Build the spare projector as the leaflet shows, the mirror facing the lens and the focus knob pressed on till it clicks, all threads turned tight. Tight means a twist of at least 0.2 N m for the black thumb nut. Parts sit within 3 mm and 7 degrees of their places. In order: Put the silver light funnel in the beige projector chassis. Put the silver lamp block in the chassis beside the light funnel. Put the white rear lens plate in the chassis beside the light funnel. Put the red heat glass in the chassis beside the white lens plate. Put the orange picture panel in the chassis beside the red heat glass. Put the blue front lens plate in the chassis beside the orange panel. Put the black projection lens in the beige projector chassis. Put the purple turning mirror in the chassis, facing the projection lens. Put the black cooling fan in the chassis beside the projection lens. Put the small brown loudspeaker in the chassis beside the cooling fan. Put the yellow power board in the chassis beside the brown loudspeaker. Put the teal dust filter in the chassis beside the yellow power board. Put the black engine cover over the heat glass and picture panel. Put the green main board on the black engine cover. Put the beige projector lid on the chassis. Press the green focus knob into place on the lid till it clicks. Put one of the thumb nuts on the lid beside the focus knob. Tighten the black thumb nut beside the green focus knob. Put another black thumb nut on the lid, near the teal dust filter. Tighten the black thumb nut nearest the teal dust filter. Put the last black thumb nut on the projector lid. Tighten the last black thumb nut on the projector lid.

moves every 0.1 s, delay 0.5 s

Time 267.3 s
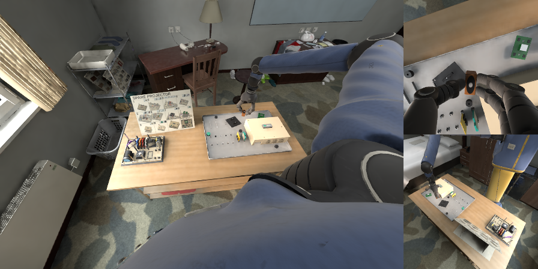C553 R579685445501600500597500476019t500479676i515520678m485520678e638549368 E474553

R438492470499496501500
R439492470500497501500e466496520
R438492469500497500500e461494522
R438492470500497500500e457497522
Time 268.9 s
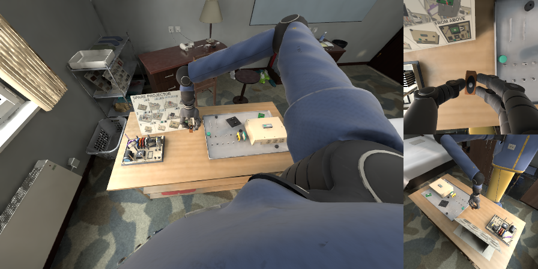C553 R475673396501600500600499497019t500479676i515520678m485520678e569543400 E474553

R438493470500496501500
R439493470500497501500e437500490
R442496470500497500500e436489487
R447502473500497501500e439487484
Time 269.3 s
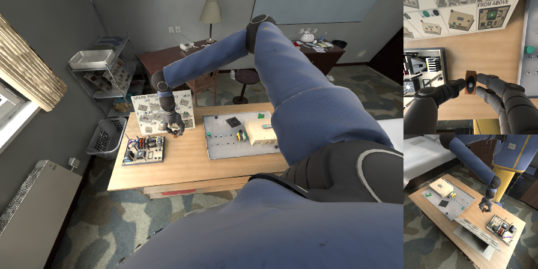C553 R450673384501600500600499502019t500479676i515520678m485520678e543545401 E474553

R459513479500497501500
R476529488
R489541494
R497545498e493540498
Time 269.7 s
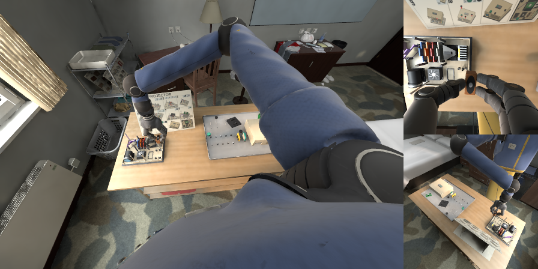C553 R427671374500600499600500506019t500479676i515520678m485520678e524545399 E474553

R500542499e499539499
R501536499
R501528499
R500516499
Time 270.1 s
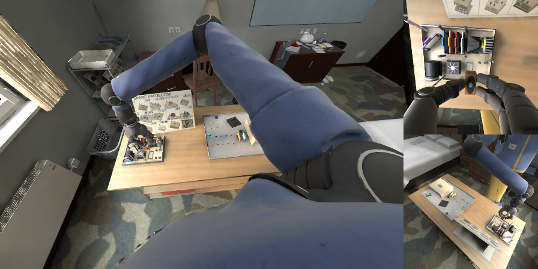C553 R410679366501600499599500510019t500479676i515520678m485520678e503548394 E474553

R500509498
hold
hold
hold
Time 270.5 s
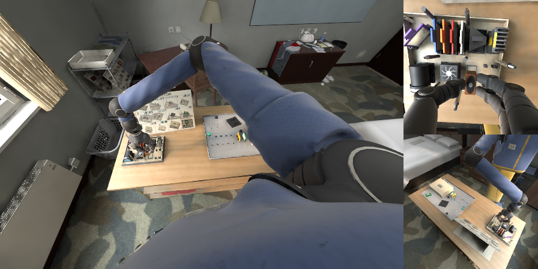C553 R409694365500600499599500510019t500479676i515520678m485520678e501559393 E474553

hold
hold
hold
hold
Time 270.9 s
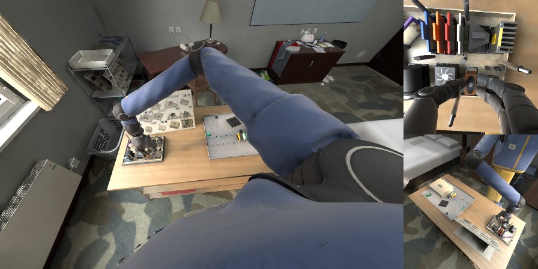C553 R409699365500600499599500510019t500479676i515520678m485520678e501562393 E474553

R500502499501499499500
R500504500501499498500
R500506500
R500506500500500499500
R501505499
R500504498
hold
